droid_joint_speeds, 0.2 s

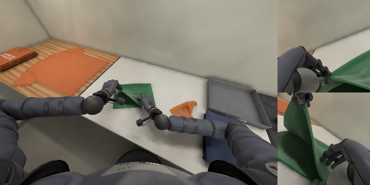R joints 37 39 -82 125 -23 -61 88, 453 -9 33, 43 34 -84, 84 19 50, 38, tips 15 21 124, 21 74 125, 4 74 125, -12 73 122, -28 74 109. L joints 68 54 -91 139 3 -74 96, 482 113 140, 43 -21 -88, -89 4 -45, 0, tips 15 -44 124, 23 -53 127, 4 -43 123, -13 -47 122, -28 -49 109. Torso joints 662. Base. Head 0 52. Camera 125 0 567, 62 0 -78, 0 -100 0

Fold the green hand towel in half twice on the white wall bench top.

[0.07, -0.01, 0.03, -0.14, 0.02, 0.15, -0.01, 0.64, 0.000, 0.005, -0.004, 0.000, -0.001, 0.000, 0.000, 0.003, 0.000, 0.000, -0.003, 0.000, 0.000, 0.002, 0.000, 0.00, 0.00, 0.00, 0.01, -0.01, -0.01, 0.00, 1.00, 0.000, 0.000, 0.000, 0.000, 0.000, 0.000, 0.000, 0.000, 0.000, 0.000, 0.000, 0.000, 0.000, 0.000, 0.000, 0.001, 0.000, 0.000, 0.00, 0.00, 0.00]
